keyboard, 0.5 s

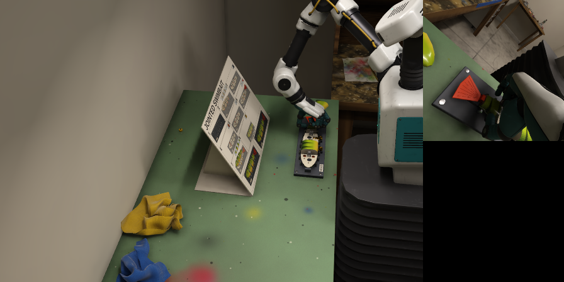R 297 1197 1531, -1 99 -11, 98 -1 -18, 23, tips 16 20 107, 17 73 107, 7 43 73, -10 40 65, -21 39 58. Base. Camera 1226, -3 63 78, 100 5 0

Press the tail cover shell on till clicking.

> r25 middle 0 0 1 ring 0 0 1 little 0 0 1
